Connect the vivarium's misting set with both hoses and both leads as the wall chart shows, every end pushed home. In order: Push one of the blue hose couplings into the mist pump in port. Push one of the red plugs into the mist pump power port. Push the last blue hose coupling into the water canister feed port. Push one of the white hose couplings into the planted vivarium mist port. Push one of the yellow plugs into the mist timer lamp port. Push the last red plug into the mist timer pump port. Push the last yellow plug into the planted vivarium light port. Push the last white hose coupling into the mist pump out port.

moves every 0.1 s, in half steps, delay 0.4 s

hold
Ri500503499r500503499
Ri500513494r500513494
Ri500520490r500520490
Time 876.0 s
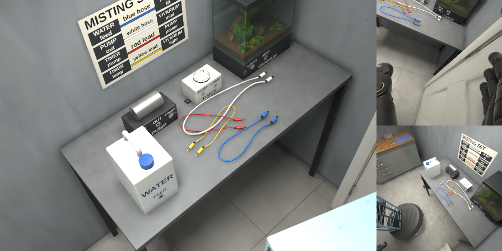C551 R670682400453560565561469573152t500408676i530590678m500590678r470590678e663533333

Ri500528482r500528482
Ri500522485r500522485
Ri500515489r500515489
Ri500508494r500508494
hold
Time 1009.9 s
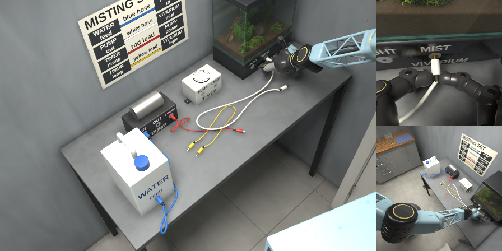C551 R570773543466564569587493549007t500479659i530604672m500509660r470605672e628652415

hold
R497500506r500496501
R492500509
R490502512
R489502516
R486502520
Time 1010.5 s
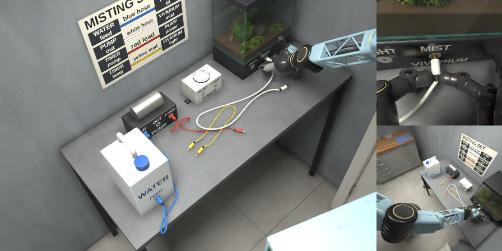C551 R570773543466564569587493549007t500479659i530597676m500510660r470598675e628652415

R484502524
R481500525
R477500528
R477500527
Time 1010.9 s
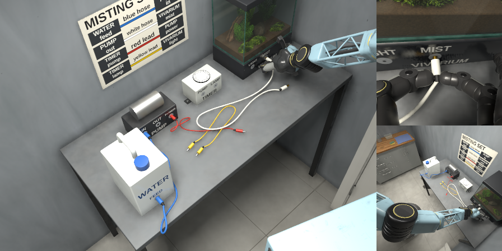C551 R569773543466564569587493549007t500479659i530597676m500510660r470595676e627653415

R483502517
R490502508
R496500501500500500500
R503500494
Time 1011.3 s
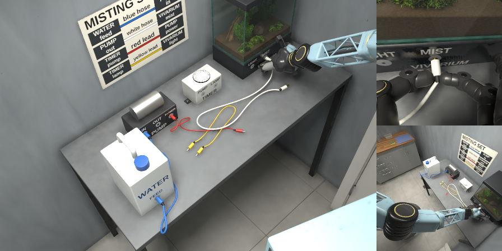C551 R568773545466564569587493549008t500479658i530597676m500510659r470595676e626654415

R506498491
R504500490
hold
R505502495
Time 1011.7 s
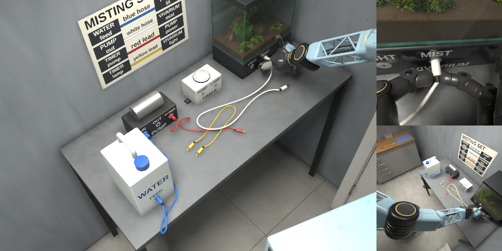C551 R568773545466564569587493549008t500480659i530597676m500510659r470595676e626654416

hold
R505500497t500517490m500475483
R502500500t500512493i500507496m500483488r500507497
R500500502t500503496i500519488m500499495r500516491
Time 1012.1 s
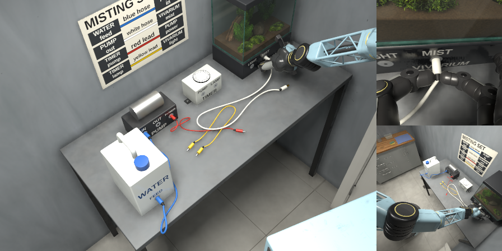C551 R568772544466564569587493549007t500481659i530597676m500510661r470595676e626653416

R500500502t500496499i500519488m500511498r500522487
R498498502502500500500t500495499i500516489m500513499
R498494500t500495499i500513490m500513500r500513491
R499490494t500496500m500506501r500509493
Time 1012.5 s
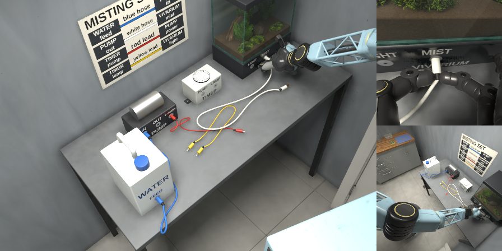C551 R568772544466564569587493549007t500480659i530600674m500510662r470598674e626653415

R502482476t500499500m500501500r500507494
R504472454500498500500
R499468423498486500500
R491470399496474499500
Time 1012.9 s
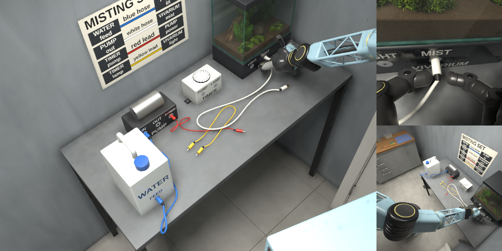C551 R568772545466563570587493549021t500477658i530619662m500521660r470618663e627653415

R481476389496464499500
R473480388496458497500
R464484388494454497500
R460486390494450497500
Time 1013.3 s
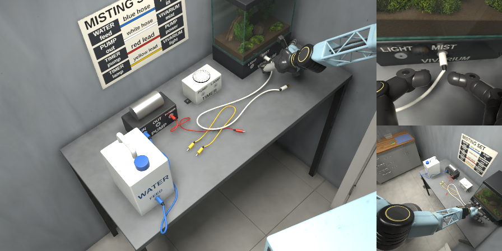C551 R568767535464563568585493552024t500475658i530625657m500523660r470624657e635642414

R456490391494446497500
R451492396494442497500e555556451
R442494401497440495500e535560463
R437496406497438495500e509550483
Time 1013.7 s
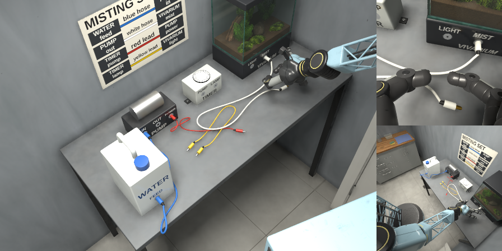C551 R562762510448566554567492574024t500476658i530625657m500522660r470624657e652638406

R430498413497438495500e485536504
R423500420497438495500e464530520
R415500427497438493500e446524533
R407502429499440494500e430518543
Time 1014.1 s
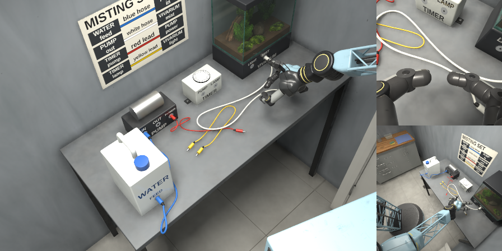C551 R552760487434570529532491594024t500476658i530625657m500522660r470624657e663645398

R398506432499444494500e417514549
R395508437501446494500e406514549
R394510443501454494500e400512548
R397516448501464496500
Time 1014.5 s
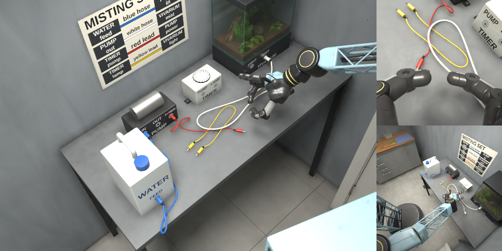C551 R536760468431573497487492599024t500476658i530625657m500522660r470625657e656651401

R416522455500480498500
R442524470
R472514485
R492504497500500500500
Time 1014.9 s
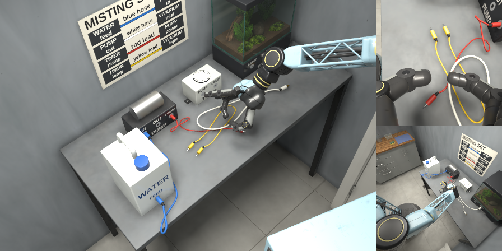C551 R511762452442576471448492585024t500476658i530625657m500522660r470625657e632654413

hold
hold
R486512489
R471526481502498500500e480524501
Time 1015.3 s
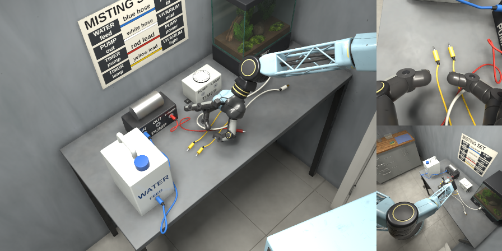C551 R501766446444576468443493582024t500476658i530625657m500522660r470624657e625655415

R456540472502496500500
R452546469
R464542475500498500500
R480534486
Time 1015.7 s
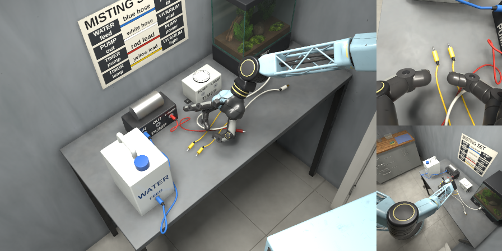C551 R500767446444576467443493582024t500476658i530625657m500522660r470625657e624656415

R493526495
R498522498e490508500
R500514498e494502501
Re496500501
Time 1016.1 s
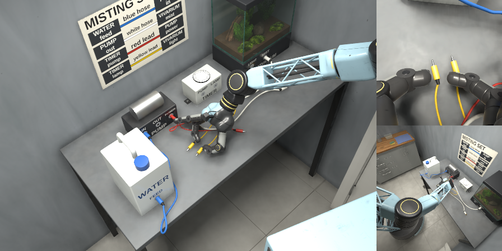C551 R491776440445576466441492580024t500476658i530625657m500522660r470625657e617663416

Rr500498502
hold
R500506502t500502500m500498500r500498502
Rt500505500m500495500
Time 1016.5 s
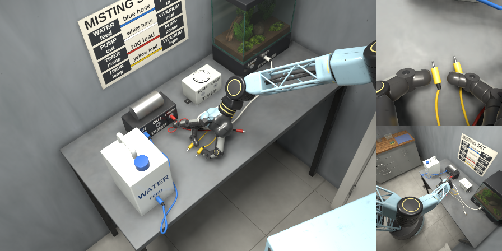C551 R490780439444576467440490580024t500476658i530625657m500522660r470626655e615664416

hold
Rm500495500
Rt500503500m500495500r500499501
Rt500503500m500495500
Rm500495500
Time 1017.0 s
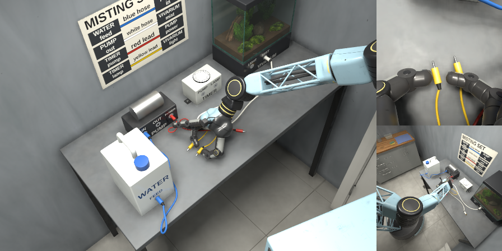C551 R490780439444576468440490580019t500478657i530625657m500520660r470626655e615664416

Rt500503500m500495500
Rt500504500m500495500
Rt500501499m500496498r500498502
Rt500507496i500496503m500488493r500494505
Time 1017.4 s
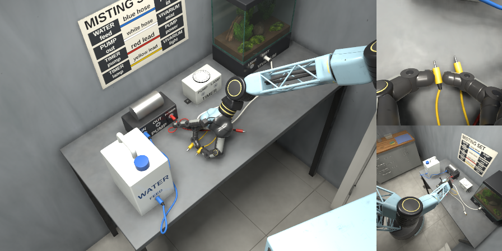C551 R490780439444576468440490580010t500481657i530625657m500514660r470626655e615664416

Rt500513493i500493506m500480487r500493506
Rt500515491i500492507m500478485r500493506
Rt500515491i500492506m500478485r500493506
Ri500492506m500477485r500493506
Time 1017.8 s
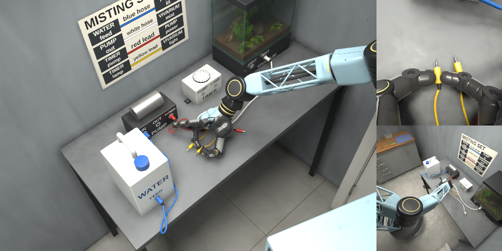C551 R490780439444576468440490580005t500483658i530625657m500511660r470626656e615664416

Rt500515491i500492506
Ri500492505r500493506
Rt500516491i500492505
Ri500492505m500477485
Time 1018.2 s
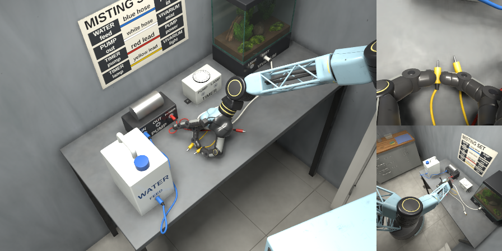C551 R490780439444576468441489580004t500483658i530616665m500510660r470624657e615664416

Rt500516490i500492505
R500506498i500492505
R502500498
R506480503496504499500
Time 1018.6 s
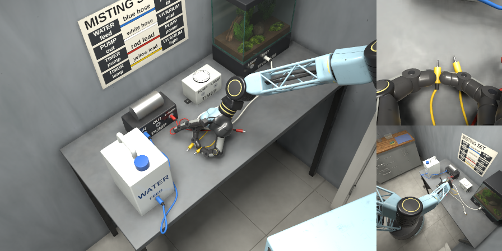C551 R490780439444577468441489580004t500483659i530608669m500510660r470624657e615664416

R514456511498512500500
R530442527502530502500t500516490i500499500m500476484r500492506
R542442542507548505500t500513492i500498500m500481488r500492506
R544456548509552506500t500511494i500498501m500484491r500492506
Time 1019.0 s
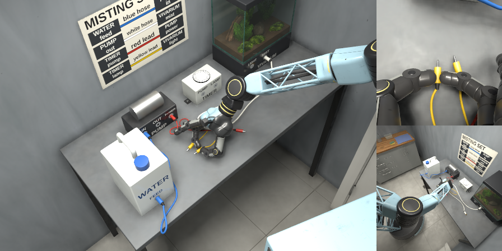C551 R490779439444576468441490580004t500483659i530600674m500510660r470623658e615664416

R542466548510550504500t500509495i500496502m500486492r500492505
R537478543510546502500t500511493i500496502m500484490r500492505e498402512
R532484538510540502500t500512492i500498501m500481488r500492505e462396520
R528488535508536503500t500514491m500479486r500492505e429388524
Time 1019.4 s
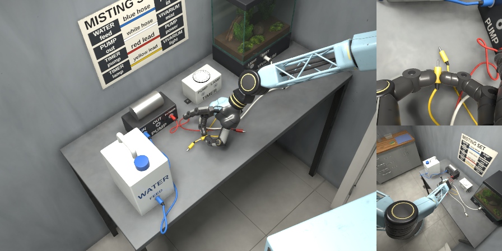C551 R497768447436576487464486592004t500483659i530598675m500510661r470613666e626651416

R527490541508538501500t500515490m500477484r500492504e403388524
R530494548511542498500t500516490m500476484r500495502e389404519
R536500551511546496500r500497501
R538500559513552494500r500497501
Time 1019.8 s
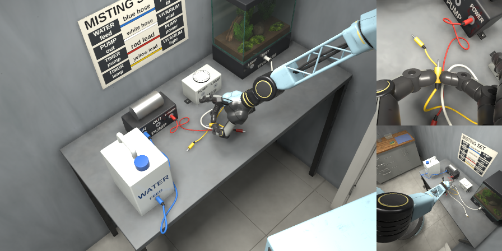C551 R504763456435575513496479598004t500483659i530595677m500510661r470604672e626630419

R539506566514556492500
R534512571514558492500
R530518574512558490500
R520526583510554490500
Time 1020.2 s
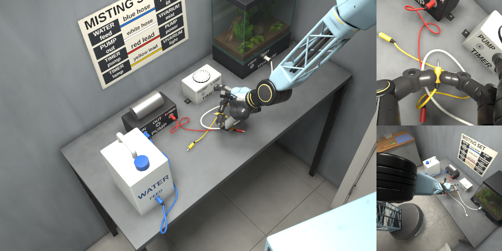C551 R513762470445573542532472591003t500484659i530595677m500510661r470597675e599608423

R504530592508548489500
R490528581506532491500
R475518563503514494500
R480512533
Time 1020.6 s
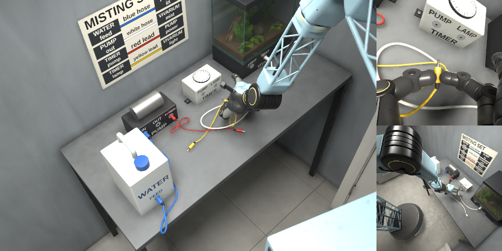C551 R520765485468571563560464571003t500484659i530595677m500510661r470595676e581606423

hold
Rt500515490m500477484r500499501
R498502498t500512492i500499500m500482488r500497501
Rt500508495i500498500m500487492r500496502
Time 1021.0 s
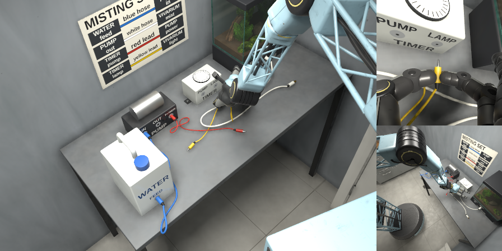C551 R518769501483570570571460558004t500484659i530595677m500510661r470595676e563614422

Rr500498501
hold
Rr500502499
hold
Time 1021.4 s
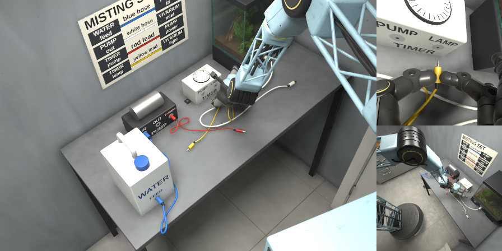C551 R517770501483570570571459558004t500484659i530594677m500510661r470593677e561615421

hold
R490502512500502500500
R480502523
R480502521
R487500514
R492498511498502498500
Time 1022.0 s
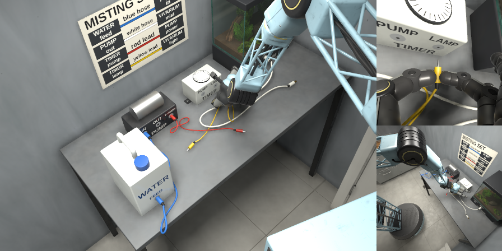C551 R517770501484570570571459557004t500483659i530593677m500510661r470594677e561615421

R492496509496500497500
R490496508494500497500t500509495i500501500m500486492
R495496507497500495500t500508495m500487492
R497498506498500498500t500510494m500485491
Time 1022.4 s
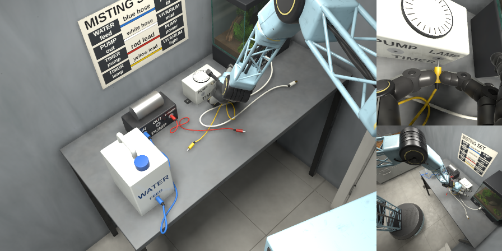C551 R513771506484570570571459557004t500483659i530593677m500510661r470594677e557617421

Rt500511493m500483489
Rt500513492m500481487
R498498502t500514491m500479485
Rt500511493m500483489
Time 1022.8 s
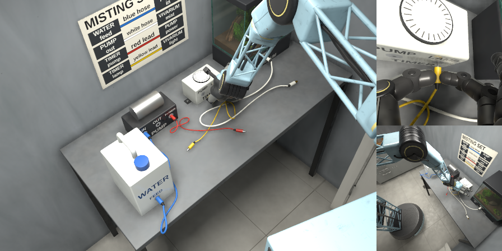C551 R512770507486572568570459558004t500483659i530594677m500510661r470594676e553616419

R500500502t500504498m500494497
R502502500t500499500m500501500
hold
Rt500498500
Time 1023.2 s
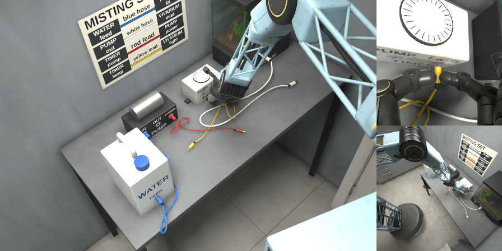C551 R512770507486572568570459558004t500483659i530594677m500510661r470594676e553616419

R503504496503502505500t500498500m500502500
R507506495507506509500t500496500m500504500
R511508494510506512500t500494500i500511494m500508500r500511494
R509506493512506512500t500496499i500517491m500507499r500519489
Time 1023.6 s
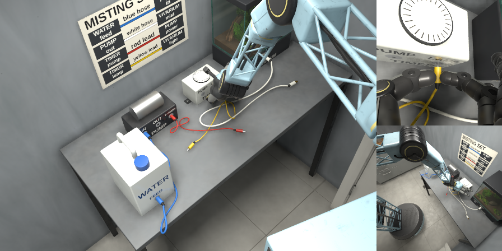C551 R512770507486572568570459558005t500483659i530594677m500511661r470594676e553616419

R509508493512506512500i500517491m500504499r500522487
R507506495510506512500t500500499i500516489r500519488
R505504497507504507500t500502500i500514489r500513491
Rt500502500i500512491r500508494
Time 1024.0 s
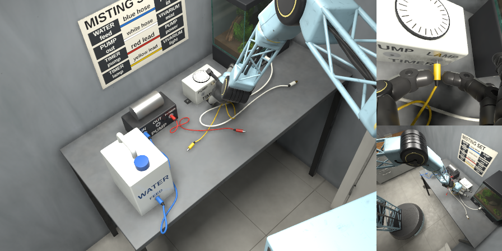C551 R514772506484568572575461553014t500479659i530599674m500516661r470599674e558619421

hold
Ri500504497r500502498
Rt500502500m500498500
Rt500505500m500495500
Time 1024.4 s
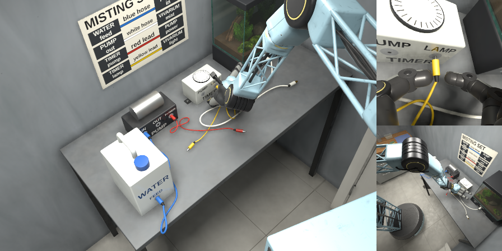C551 R515772506483562576579463548017t500478658i530619662m500518660r470622660e564623422

hold
Rt500505500m500495500
Rt500499500m500495500
Rm500495500
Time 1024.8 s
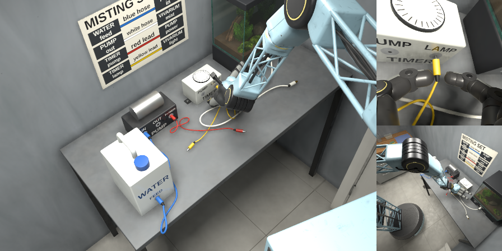C551 R515772505483562576579463548013t500480658i530625657m500517660r470622659e564624422

Rt500504497i500498501m500492496r500501499
Rt500511493i500495504m500486490r500497502
Rt500516491i500492506m500481486r500494505
Rt500516491i500492506m500479486r500492506
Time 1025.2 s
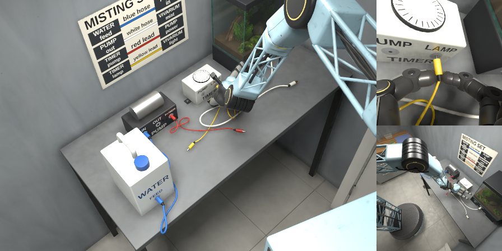C551 R515773505483562576579463548007t500483659i530625657m500513661r470622659e564624422

Rt500516491i500492506r500494505
Rt500516491i500492506r500495503
Rt500517490i500492505r500498501
Ri500492505m500478485r500498501
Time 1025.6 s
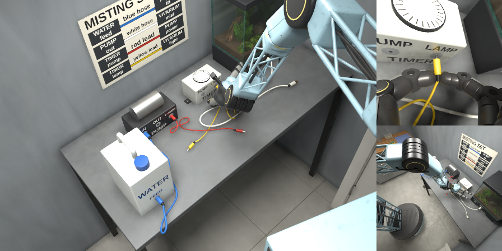C551 R515773505483562576579463548004t500483658i530617663m500510659r470614666e564624422

Ri500492505r500494503
Ri500492505r500494504
Ri500492504r500494503
Ri500492504r500495503
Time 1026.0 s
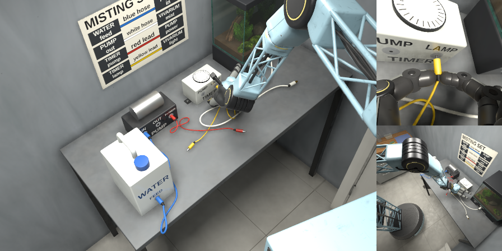C551 R515773505483562576579463548004t500483659i530608669m500511660r470609670e564624422

Ri500494503r500497501
Ri500496502r500497501
R497500504
R495502507r500496502
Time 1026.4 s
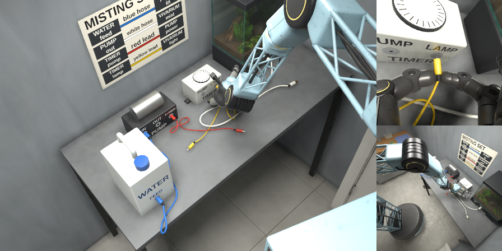C551 R515773505483562576579463548004t500483659i530600674m500511660r470602673e564624422

R492502511
R489502514
R487500516
R486498520
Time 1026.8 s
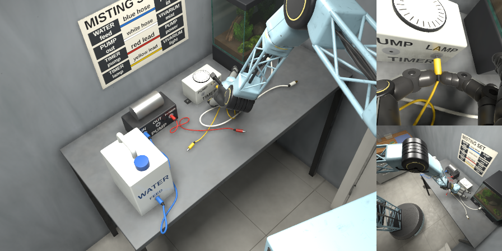C551 R514773505483562576579463548004t500484659i530595676m500511660r470598675e564624422

R484498524
R481496525
hold
R480494521
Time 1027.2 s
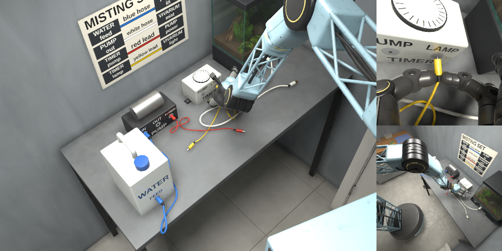C551 R514773506483563576579463548004t500484658i530595676m500511659r470596676e563625422

R485494516
R488492510
R493492503
R498492500
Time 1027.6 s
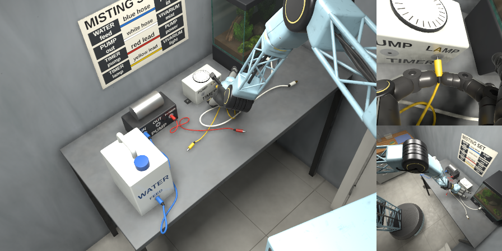C551 R514774506483563576579463548004t500485657i530595676m500512658r470596676e563625422

hold
R498496502
hold
hold
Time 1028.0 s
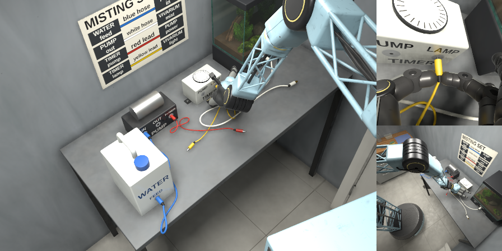C551 R514773506483562576579463548003t500485658i530595676m500512659r470596676e563624422

R495500505
R493504507
R490502510
R487500514
R487500518
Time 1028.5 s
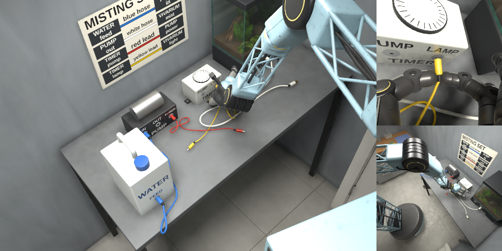C551 R514773506483562576579463548003t500485658i530595676m500511659r470596676e563624422

R484498520
R482498523
R479498525
R479496525
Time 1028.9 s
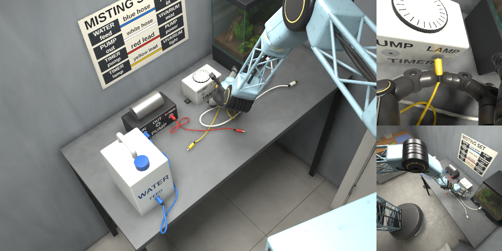C551 R514774506483562576579463548003t500485657i530595676m500512659r470596676e563625422

R480496523
R485494516
R495496503
R498496498
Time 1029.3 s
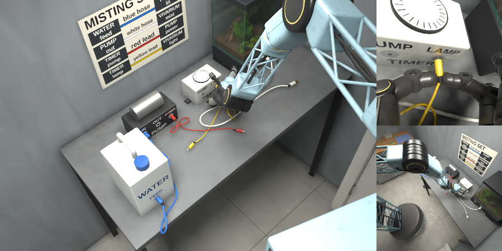C551 R514774507483563576579463548003t500486656i530595676m500512657r470596676e563626422

R501496492
R501496492
R501498496
hold
